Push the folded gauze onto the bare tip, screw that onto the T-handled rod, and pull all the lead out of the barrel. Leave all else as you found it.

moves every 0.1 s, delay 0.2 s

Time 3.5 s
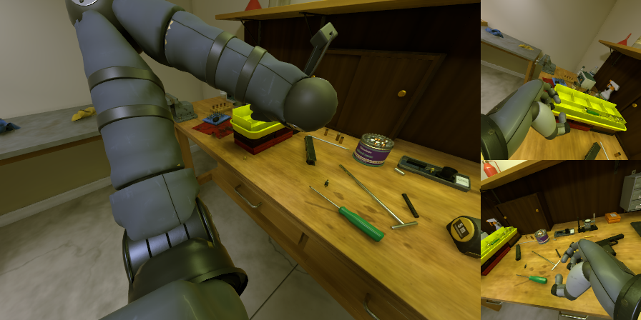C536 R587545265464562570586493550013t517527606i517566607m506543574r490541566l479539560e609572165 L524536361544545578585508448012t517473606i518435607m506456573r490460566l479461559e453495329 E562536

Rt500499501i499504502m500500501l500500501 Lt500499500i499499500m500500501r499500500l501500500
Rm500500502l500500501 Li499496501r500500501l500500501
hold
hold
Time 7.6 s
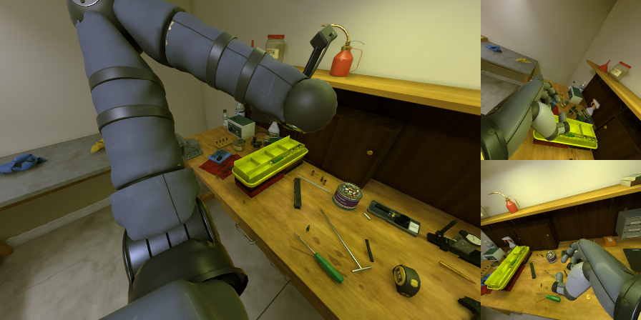C536 R587545265464562570586493550011t517528606i517566608m506543574r490540566l479539560e609572165 L524536361544545578585508448011t517471606i518435607m506456575r490460566l479461560e453495329 E562536

hold
R498500500501500503500
R495501501503499509500
R492502502505498515500e497511495
R490502502506498522500e496513493
R488500500507497528500e494517491
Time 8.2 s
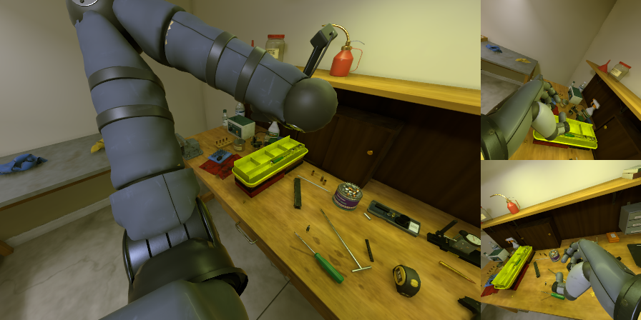C536 R586545266458556571586499551011t517528606i517566608m506543574r490540566l479539560e609573165 L524536361544545578585508448011t517471606i518435607m506456575r490460566l479461560e453495329 E562536

R488498499509497535500e491521489
R489496498510498541500e489525487
R492493495510498548500e487527484
R497489492510497554500e484528483
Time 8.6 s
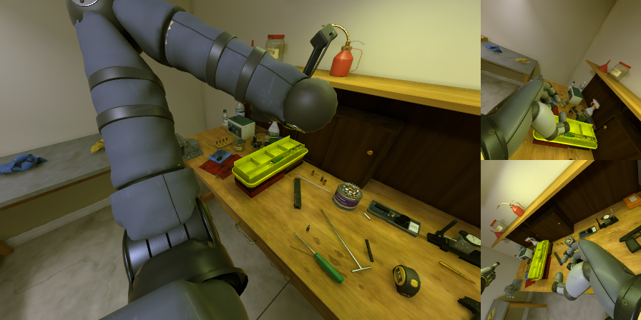C536 R579543266436517575575535556011t517528606i517566608m506543574r490540566l479539560e605583160 L524536361544545578585508448011t517471606i518435607m506456575r490460566l479461560e453495329 E562536

R504487489510497559500e481528481
R514487486509498564500e478528479
R524488483509498568500e475527477
R535492480509497571500e473525476
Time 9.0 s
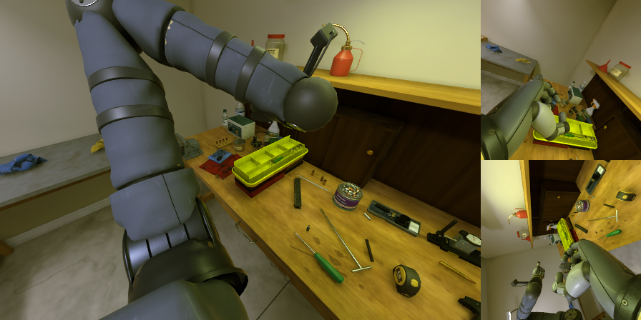C536 R581535262448452570524571566011t517528606i517566608m506543574r490540566l479539560e598594151 L524536361544545578585508448011t517471606i518435607m506456575r490460566l479461560e453495329 E562536

R544500476510497573500e471523475
R552510474511497574500e469521474
R557520471513497574500e468517474
R559531469514498574500e467513475
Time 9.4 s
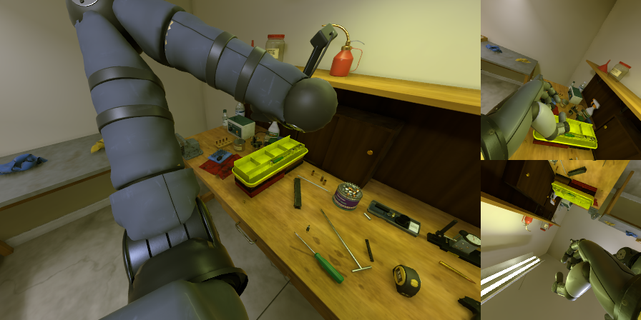C536 R602534251520422560452545575011t517528606i517566608m506543574r490540566l479539560e586603141 L524536361544545578585508448011t517471606i518435607m506456575r490460566l479461560e453495329 E562536

R557542467516500572500
R552551466518502569500
R545558465519504565500
R537562464519506561500e473500478
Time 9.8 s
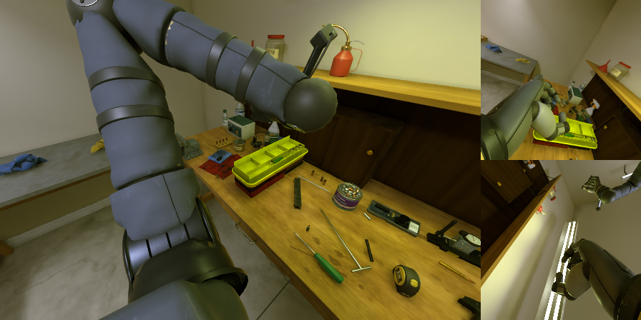C536 R628552237583469546445464575011t517528606i517566608m506543574r490540566l479539560e572607130 L524536361544545578585508448011t517471606i518435607m506456575r490460566l479461560e453495329 E562536

R529563464519509556500e476496479
R521561465518511550500e478494481
R513557467517512543500e480494484
R507552470515512538500e484493486
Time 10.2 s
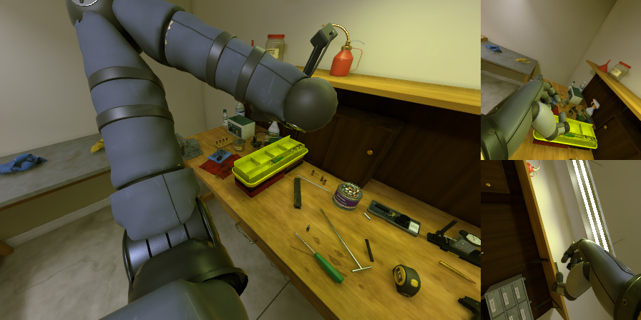C536 R642581221587532537504420560011t517528606i517566608m506543574r490540566l479539560e561606121 L524536361544545578585508448011t517471606i518435607m506456575r490460566l479461560e453495329 E562536

R503544474512512532500e487493488
R500536478510511525500e490494491
R498528483507509519500e493495493
R498520488505507514500e496496495
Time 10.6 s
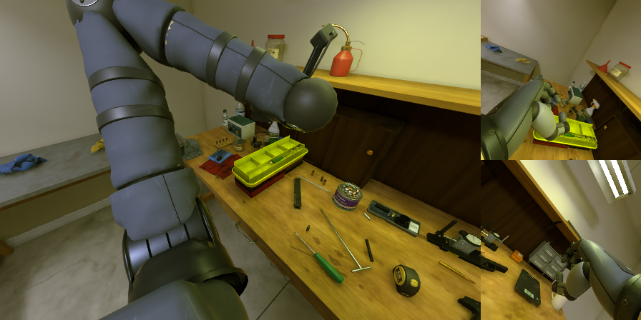C536 R643602209570563533551423539011t517528606i517566608m506543574r490540566l479539560e555604116 L524536361544545578585508448011t517471606i518435607m506456575r490460566l479461560e453495329 E562536

R499511493502504508500
hold
hold
R499500500500500500500
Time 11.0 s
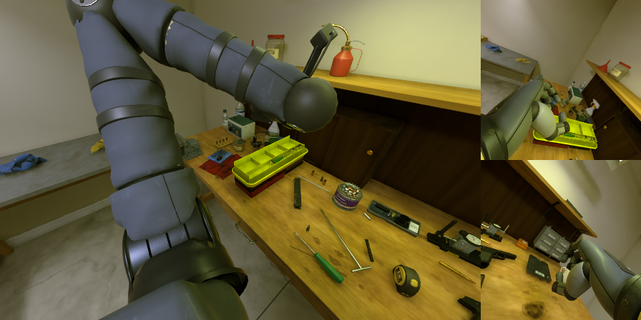C536 R642608206563571532563429532011t517528606i517566608m506543574r490540566l479539560e554602114 L524536361544545578585508448011t517471606i518435607m506456575r490460566l479461560e453495329 E562536

hold
R500500500
L500502500499500500500
L501506501497501500500
L503513502493502500500e499503503
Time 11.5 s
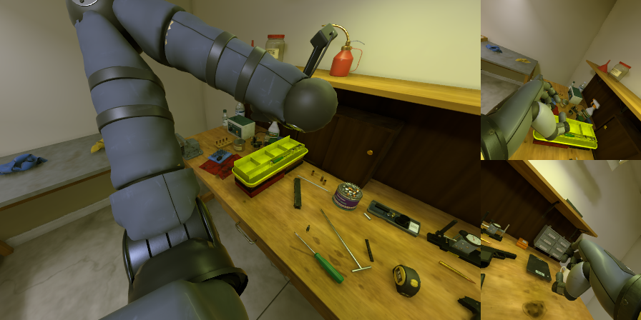C536 R642608206563571532563429532011t517528606i517566608m506543574r490540566l479539560e554602115 L524536361544545578585508448011t517471606i518435607m506456575r490460566l479461560e453495329 E562536

L504520502490503500500e498504504
L506526501486503499500e498507506
L508532499482504498500e497510509
L510537496479505497500e496511510
